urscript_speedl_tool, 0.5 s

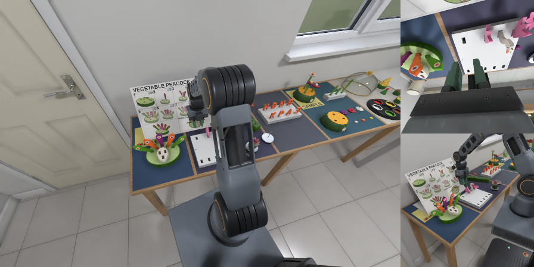R -12 585 531, 2 100 -9, 96 0 27, 26. Base. Head -24 52. Camera 1496, 0 78 62, 100 0 0

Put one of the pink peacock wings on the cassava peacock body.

speedl(in_tool([0.032, 0.101, 0.088, 0.00, -0.09, 0.00]), a=5)
rq_move(184)
set_base([0.000, 0.000, 0.000])
set_head([0.00, 0.00])
